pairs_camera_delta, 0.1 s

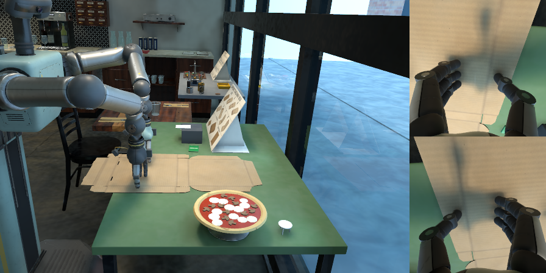R -265 169 1301, -3 91 42, -7 -42 90, 62, tips 0 -40 145, 23 40 147, 0 40 147, -23 40 147. L -275 90 1503, -2 95 30, -5 -30 95, 63, tips 0 41 145, 23 -40 147, 0 -40 147, -23 -40 147. Base. Camera 1459, 4 -93 -36

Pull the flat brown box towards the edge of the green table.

R: position x=-34 y=+5 z=-4 rotation rx=+0.8 ry=+0.3 rz=+0.9 grip=+5 thumb thumb_x=+0 thumb_y=-5 thumb_z=+1 index index_x=+0 index_y=+0 index_z=+0 middle middle_x=+0 middle_y=+0 middle_z=+0 ring ring_x=+0 ring_y=+0 ring_z=+0 | L: position x=-34 y=+4 z=+0 rotation rx=-1.1 ry=-0.4 rz=+0.6 grip=+5 thumb thumb_x=+0 thumb_y=+5 thumb_z=+0 index index_x=+0 index_y=-1 index_z=+0 middle middle_x=+0 middle_y=-1 middle_z=+0 ring ring_x=+0 ring_y=-1 ring_z=+0
